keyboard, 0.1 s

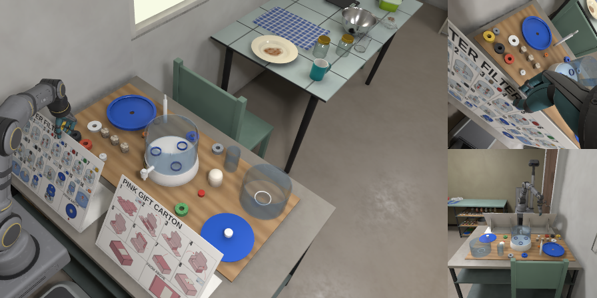R -444 1068 939, -31 86 -40, 53 50 68, 0, tips 13 31 104, 19 44 105, 5 44 105. Base. Camera 1317, 9 75 66, 99 -11 0

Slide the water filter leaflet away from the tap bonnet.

> a4 f1 s5 middle 0 -2 -1
